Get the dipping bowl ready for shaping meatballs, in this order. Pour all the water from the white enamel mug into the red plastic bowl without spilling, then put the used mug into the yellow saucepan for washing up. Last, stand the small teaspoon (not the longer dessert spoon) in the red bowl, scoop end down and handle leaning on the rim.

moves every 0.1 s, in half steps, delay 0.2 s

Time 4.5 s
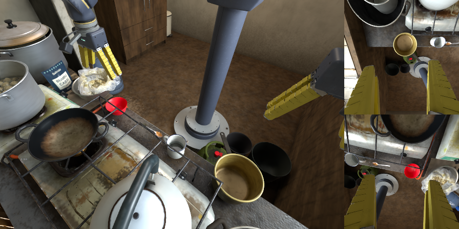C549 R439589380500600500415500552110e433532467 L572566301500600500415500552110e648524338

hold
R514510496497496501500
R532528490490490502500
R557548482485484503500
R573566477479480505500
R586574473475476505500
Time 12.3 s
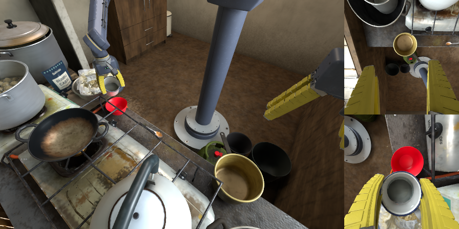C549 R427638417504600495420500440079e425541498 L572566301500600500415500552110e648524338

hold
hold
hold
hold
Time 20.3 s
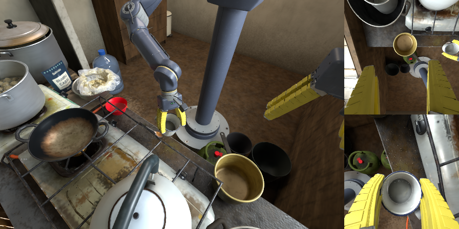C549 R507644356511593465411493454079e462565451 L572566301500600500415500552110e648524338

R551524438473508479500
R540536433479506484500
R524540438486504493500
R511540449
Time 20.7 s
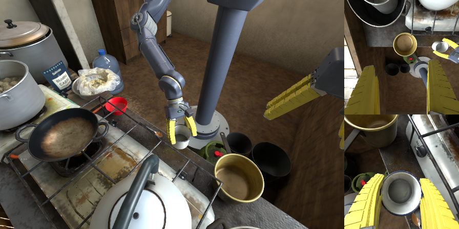C549 R518648344523582447408500460079e471574452 L572566301500600500415500552110e648524338

R502538470
R501532489e527500483
R498520499
R498508499500500500525
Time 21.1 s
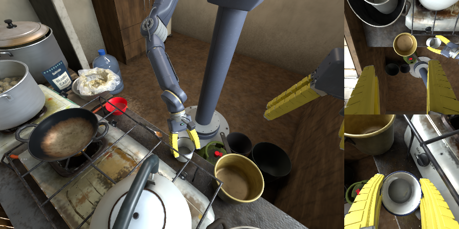C549 R521656335524579443408500461079e483577445 L572566300500600500415500552110e648524338

hold
hold
hold
hold
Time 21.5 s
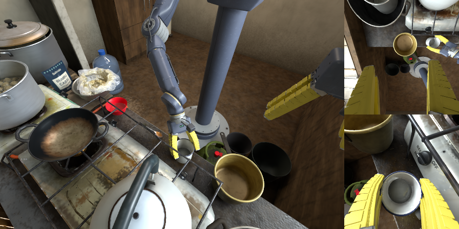C549 R520658334524579443408500461079e485577444 L572566301500600500415500552110e648524338

hold
hold
hold
R493488521 L487522511498508504500
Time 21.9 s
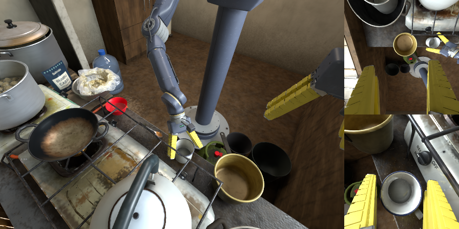C549 R520658334524579443408500461106e485577444 L572566301500600500415500552110e648524338

R483476545 L474548524495516509500
R471468564 L462572539492524511500
R467462575504498502492 L453588546491530513500
R457462586515490510500 L449596550492534516500e501590528
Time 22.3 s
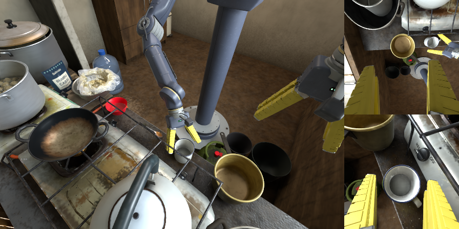C549 R518654341524579443408499461106e479577449 L568573304496600498419498559110e648528339

R449466588526482518482 L448598552491534518500
R451476576536478526500 L448600552488534519500
R455488560541476529484 L448598552488534519500
R458492550543474530500 L448598552491534518500
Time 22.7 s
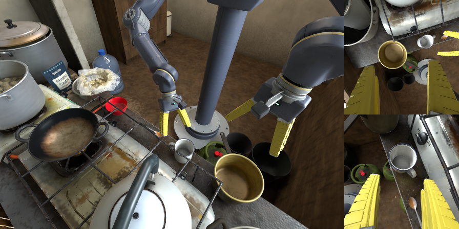C549 R508647359519587455412495453090e462573459 L557594315483598493437495578110e648546344

R456494549544474532486 L447598553491534518500
R457492547544474532500 L447598553488534519500
R457492547544474532486 L448600552488534519500
R458492546542474531500 L449596550489532517500e485574553
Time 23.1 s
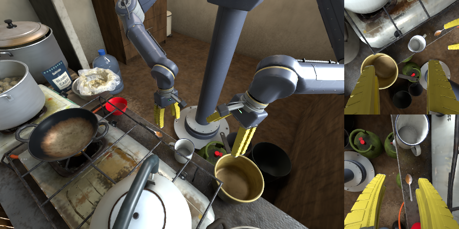C549 R499645370503599485423493436070e458560451 L545615326469595492460494592110e646563353

R461494543539476529492 L452590549490530515500
R469494533533482524500 L461574540493526514500
R479494523525488518500 L472554528494518511500
R489496512513492509500 L486526513496508507500
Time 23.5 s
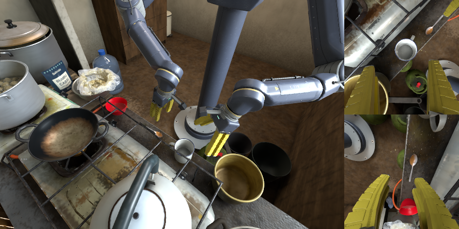C549 R491644378484598509436496423056e461553442 L535633335458591494481498598110e643579364

hold
R499500502502500501500
L500500500500500500500
L497504501
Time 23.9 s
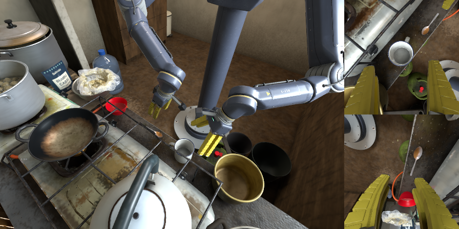C549 R488643381475595518441500419056e464551439 L532640339453588495489500599110e642583368

L483518498
L468536497500498500500
L457550495500496500500
L451556494500494500500
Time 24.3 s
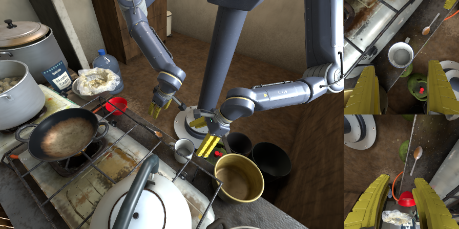C549 R488643381475595518441500419056e464551438 L529643339453588495489500599110e640584368

L457550495498496499500
L465540497
L475530496
L480524496
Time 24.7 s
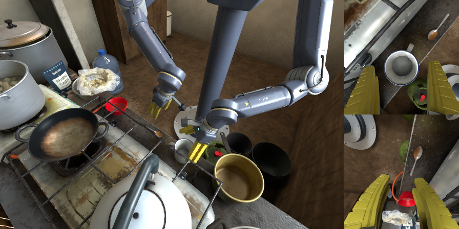C549 R488643381475595518441500419056e464551438 L520654338454588494487500599110e628588371

L488514498
hold
L500500500
hold
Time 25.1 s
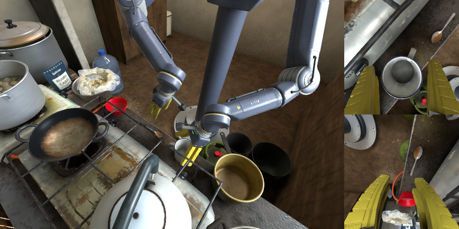C549 R488643381475595518441500419056e464551438 L516658337454588494487500599110e622589373

L500500500500498500460
L500500500500498500460
L500500500500500500460
hold
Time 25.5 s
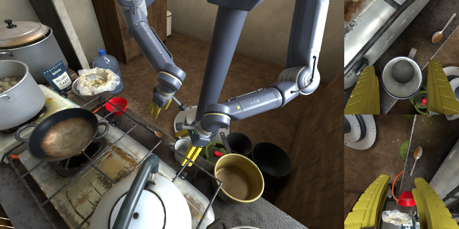C549 R488643381475595518441500419056e464551438 L516658337454588493486500599110e622590373

L500500500500500500460
L500500500500500500460
L500500500500500500490
L500500500500500500490
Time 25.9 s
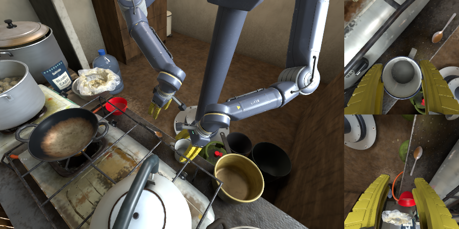C549 R488643381475595518441500419056e464551438 L516658337454588493486500599080e622590373

L502496501500500500490
L507482504500500500490
L515466506
L531456510
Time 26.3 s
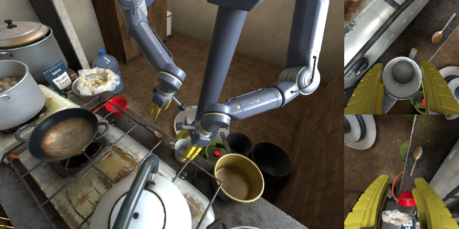C549 R488643381475595518441500419056e464551438 L516658337454588493486500599079e622590373

L546454515
L543462516
L532472512
L517484507
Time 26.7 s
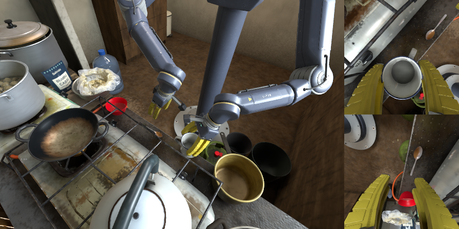C549 R488643381475595518441500419056e464551438 L524648340454588493486501599079e631588371

hold
L500500500
hold
L504496497
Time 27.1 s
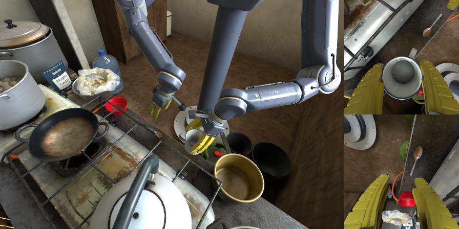C549 R488643381475595518441500419056e464551439 L527645341454588493486500599079e637586370

L515480490500496500500
L528462481500492500500
L547446466500488500500
L561438453502484501500
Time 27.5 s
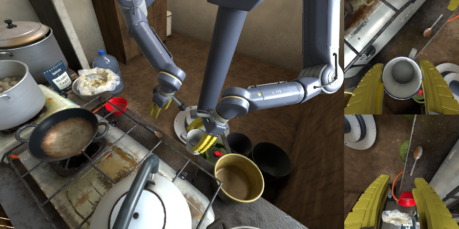C549 R488643381475595518441500419056e464551438 L529643340454588492484500599079e638586370

L569442442502482501500
L571454434500480500500e553466485
L571468425501480498500e549470489
L572480420500480500500
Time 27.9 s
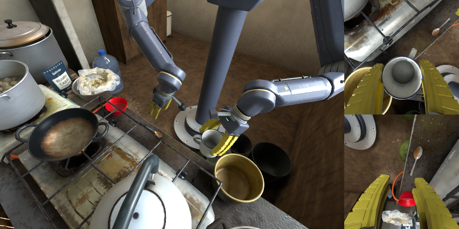C549 R488643381475595518441500419056e464551438 L543630329455588487472500596079e650578365

L569488416500480500500
L566496422500482500500
L552498435498484499500
L538500454498488499500
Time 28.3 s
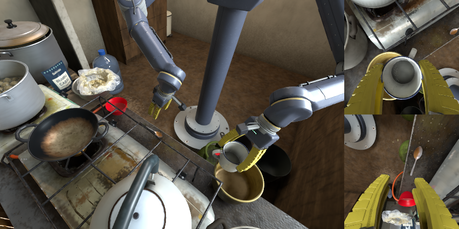C549 R488643381475595518441500419056e464551439 L558627312457588481458499591079e659572363

L519500476
hold
hold
hold
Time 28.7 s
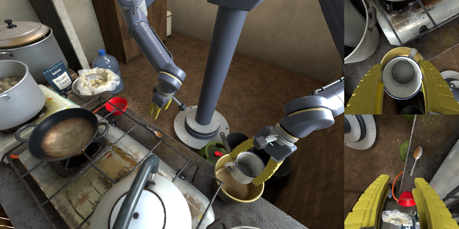C549 R488643381475595518441500419056e464551439 L565627304459588478452500588079e662569363

hold
hold
L500518500
L500540500
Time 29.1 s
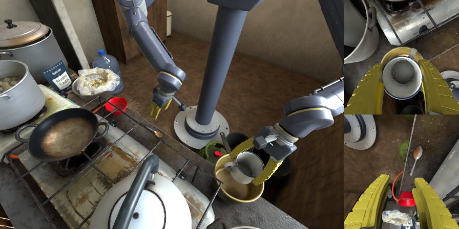C549 R488643381475595518441500419056e464551438 L565627304459588477452500588079e662569363

L500560500
L502570501
L502576501
L500574500
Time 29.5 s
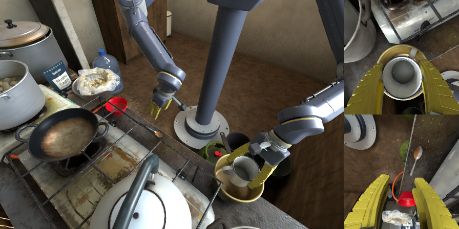C549 R488643381475595518441500419056e464551438 L565637304459588478452500588079e660572364

L500566500
L502556501
L502540501
L502528501
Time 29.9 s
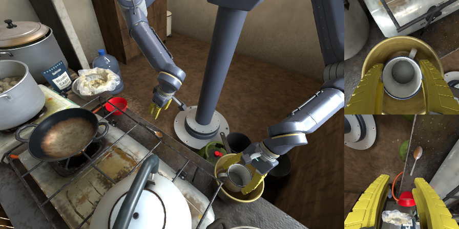C549 R488643381475595518441500419056e464551438 L565650304459588478452500588079e656578368

L500514500
L500506500500500500512
hold
hold
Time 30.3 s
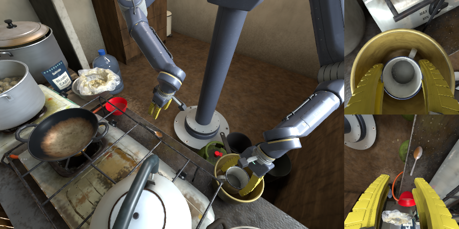C549 R488643381475595518441500419056e464551438 L565657304459588477452500588079e654581370

hold
hold
hold
hold
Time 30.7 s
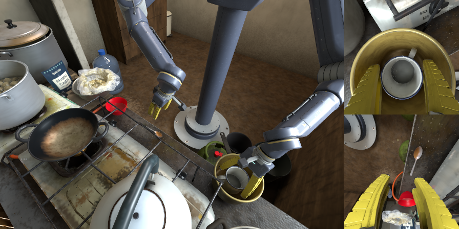C549 R488643381475595518441500419056e464551438 L565657304459588477452500588095e654581370

hold
R485520481500500500485 L504478502
R469540464500500500470 L507456504
R462562460 L512436504
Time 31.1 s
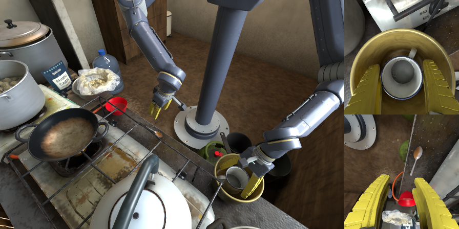C549 R488643381475595518441500419056e464551438 L565657304459588478452500588095e654581370

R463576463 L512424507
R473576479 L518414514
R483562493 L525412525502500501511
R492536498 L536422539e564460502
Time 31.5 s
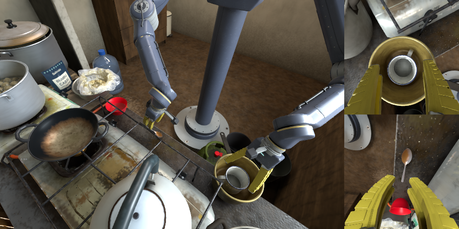C549 R480658373476595520441501419028e475559435 L567642306459588477452500588095e661576367

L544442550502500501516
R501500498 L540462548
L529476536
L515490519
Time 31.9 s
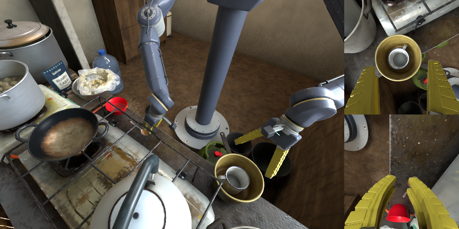C549 R479664372475595519441500419028e482564435 L575627314459588477451500587110e674567368

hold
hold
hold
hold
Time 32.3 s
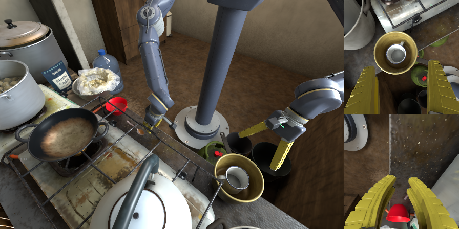C549 R479664372475595518441500419028e481564435 L578625318459588477451500587110e680563369

R498498499497506501500e491492500
R496498500492514503503
R491496500487522502500
R490496502483528502507
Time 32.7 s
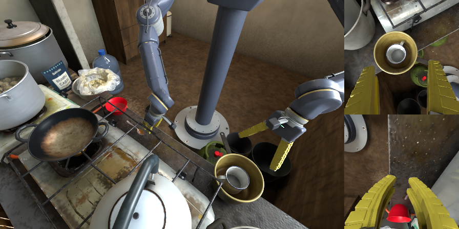C549 R479664372475595517439498421028e481563435 L578625318459588477451500587110e680563369

R488492501482532504500
R490494502482532504500
R488494501482532504500
R487494502480532503505
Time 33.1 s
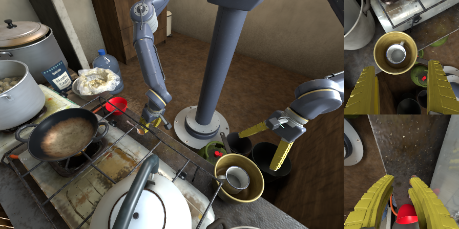C549 R477662372475596511423487437036e474562438 L578625318459588477451500587110e680563369

R488492501480532503500
R488492501482532504500
R489492499482532504500e477492513
R488494501482532504506e479492514
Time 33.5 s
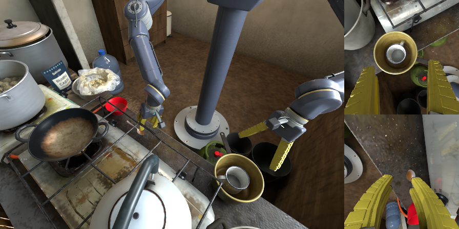C549 R474661373474597504412478457043e468561442 L578625318459588477451500587110e680563369

R488494501480532503500
R488494501480532503500
R488492501482532504500
R490492502482532504505
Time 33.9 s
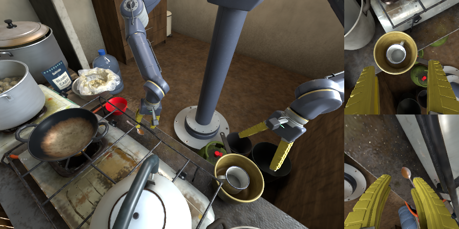C549 R471659373471596495405471486050e463560445 L578625318459588477451500587110e680563369

R489496503482532504500
R487498502482532504500
R488500501482532504500
R488502501479534505500
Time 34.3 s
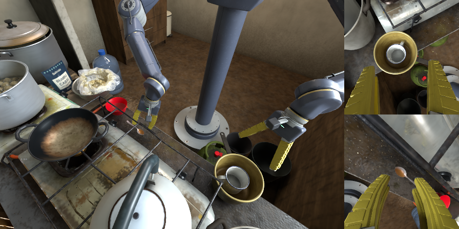C549 R469658373467594490406468514056e461561449 L578625318459588477451500587110e680563369

R488504501479532505500
R488506501482532504500e502508505
R488506501482532504500
R488506501481532506500
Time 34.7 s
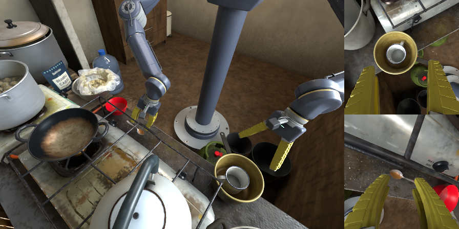C549 R467659373461591485414470541056e460563452 L578625318459588477451500587110e680563369

R489506503481532506500
R490506502482532504500
R488506501482532504500
R488506501479532505500
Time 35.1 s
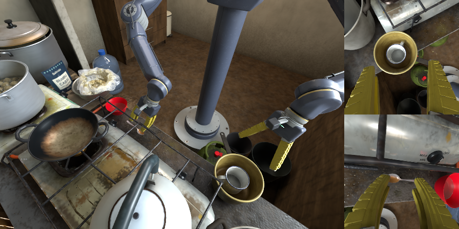C549 R464660374454587484428474565056e461566453 L578625318459588477451500587110e680563369

R487508502479532505500
R487506502482532504500e513514500
R489508503482532504500e514512499
R488506501481532506500
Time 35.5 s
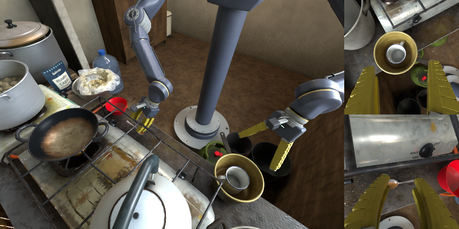C549 R461661374448584483447484583056e464571454 L578625318459588477451500587110e680563369

R490506502481532506500
R488508501482530504500
R486520501486522504500
R485530499492514503500
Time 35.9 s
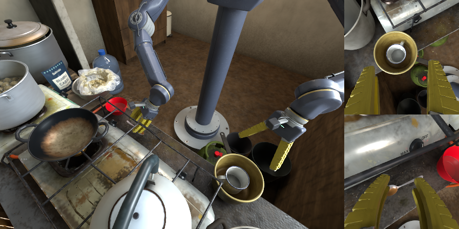C549 R459663374441579486470495595056e468574454 L578625318459588477451500587110e680563369

R489532499
R489524499
R494514499499500502500
hold
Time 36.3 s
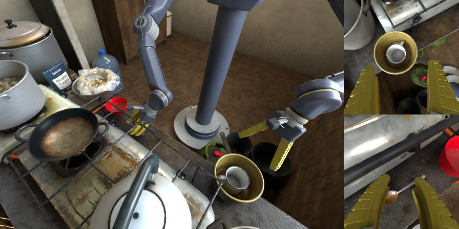C549 R456669374439578487479499598056e473577453 L578625318459588477451500587110e680563369

L500500500
hold
R500504500500500500490
R500504500500500500490
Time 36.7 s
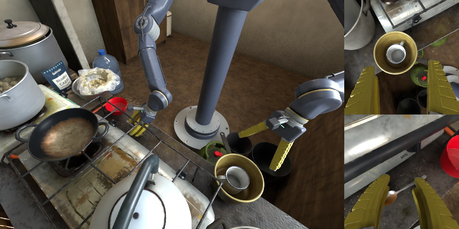C549 R456669374438578487479500598056e474578452 L578625318459588477451500587110e680563369

R500504500500500500490
hold
R499504502500500500490
R499504502500500500490 L500500500
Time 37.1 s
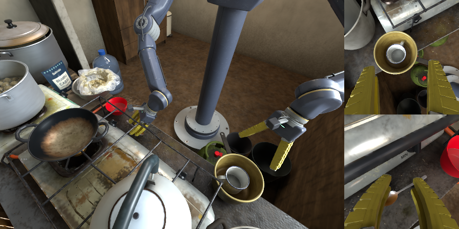C549 R456669374438578487479500598049e474578452 L578625318459588477451500587110e680563369

R499504502500500500460
R500504500500500500490
R500506500500500500490
R500506500500498500490
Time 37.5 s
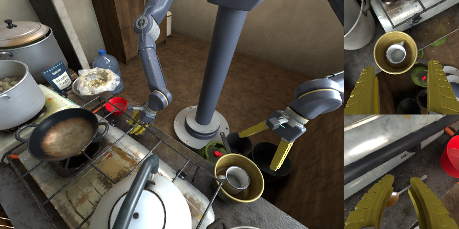C549 R455669374438578487479500598031e474577452 L578625318459588477451500587110e680563369

R499504502500498500494
R499504502500500500500
hold
hold
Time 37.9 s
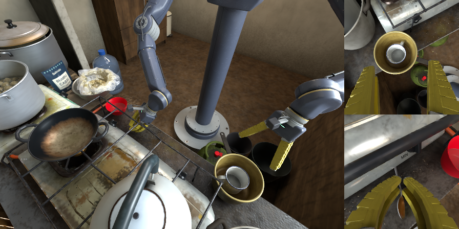C549 R455669373439578486478500598003e474578453 L578625318459588477451500587110e680563369

hold
hold
hold
hold
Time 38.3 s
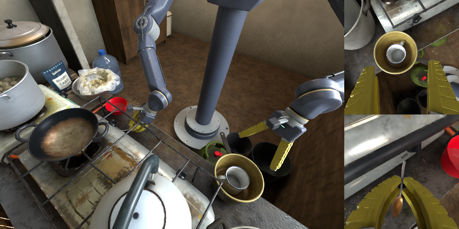C549 R455669374439578486479500598002e474578453 L578625318459588477451500587110e680563369

hold
hold
hold
hold
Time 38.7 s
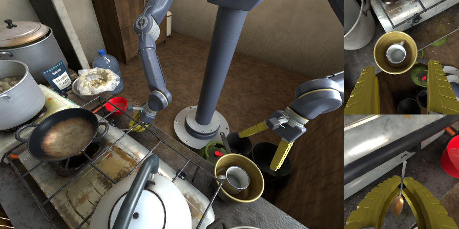C549 R455669374439578486479500598002e474578453 L578625318459588477451500587110e680563369

hold
hold
hold
hold
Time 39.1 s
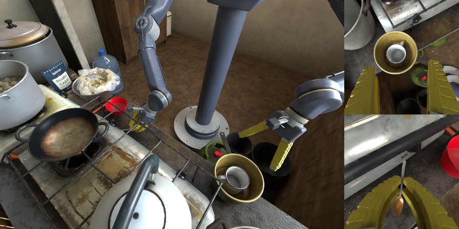C549 R455669374439578486479500598001e474578453 L578625318459588477451500587110e680563369

hold
hold
hold
hold
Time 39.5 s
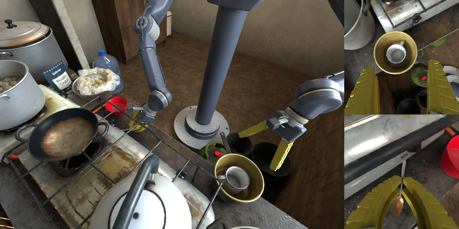C549 R455669374439578486479500598001e474578453 L578625318459588477451500587110e680563369

hold
hold
hold
hold
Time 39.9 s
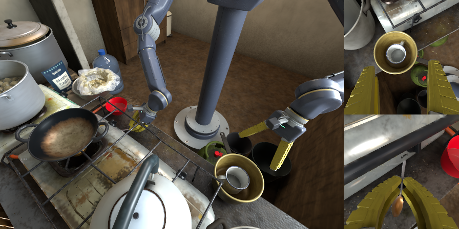C549 R455669374439578486479500598001e474578453 L578625318459588477451500587110e680563369

hold
hold
hold
hold
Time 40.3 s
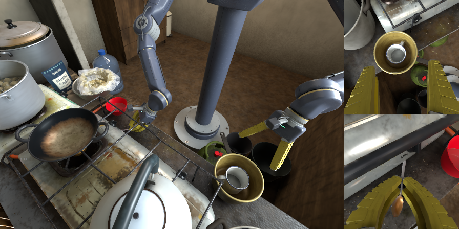C549 R455669374439578486479500598001e474578453 L578625318459588477451500587110e680563369

hold
hold
hold
hold
